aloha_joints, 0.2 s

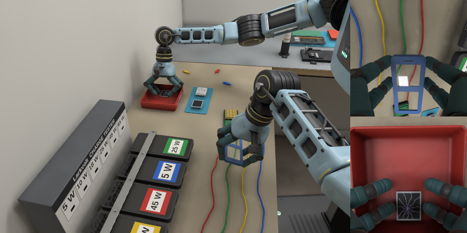R joints 57 30 -39 53 -115 88 -157, 613 -272 7, 8 31 -95, 97 -26 0, 37, tips 19 -26 111, 19 27 111, -19 27 111, -19 -26 111. L joints 60 46 -70 128 57 -90 -114, 420 104 69, 30 -11 -95, 94 -14 31, 40, tips 18 28 130, 19 -29 131, -19 -29 131, -19 28 131. Torso joints 637. Base. Camera 541 599 577, 3 -79 -61, -100 1 -6
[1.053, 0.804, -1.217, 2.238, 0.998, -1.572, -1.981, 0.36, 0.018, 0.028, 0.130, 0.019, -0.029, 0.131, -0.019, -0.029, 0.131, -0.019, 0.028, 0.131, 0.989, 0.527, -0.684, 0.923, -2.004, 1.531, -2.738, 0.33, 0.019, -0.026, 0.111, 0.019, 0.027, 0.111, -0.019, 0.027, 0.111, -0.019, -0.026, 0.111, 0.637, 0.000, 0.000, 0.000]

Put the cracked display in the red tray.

[1.053, 0.804, -1.216, 2.240, 0.998, -1.572, -1.980, 0.23, 0.018, -0.015, 0.107, 0.020, 0.029, 0.080, -0.019, 0.029, 0.081, -0.019, -0.030, 0.082, 1.009, 0.543, -0.679, 0.963, -1.993, 1.571, -2.710, 0.33, 0.019, -0.027, 0.111, 0.019, 0.027, 0.111, -0.019, 0.028, 0.112, -0.019, -0.027, 0.112, 0.637, 0.000, 0.000, 0.000]
